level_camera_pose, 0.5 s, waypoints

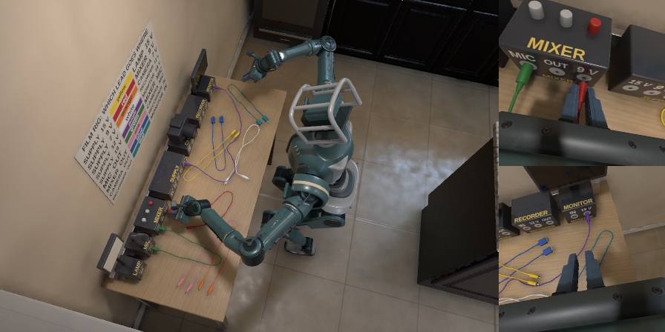R 4 1448 1218, -59 79 16, 26 0 97, 12. L -311 1600 592, -69 70 19, 26 -1 97, 12. Base. Camera 2429, 2 89 45, 100 -2 0
R501862554441579516526500597012 L422900398431570519526499597012 B500500500

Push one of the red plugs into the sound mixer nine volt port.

L420900399431570519526499597000
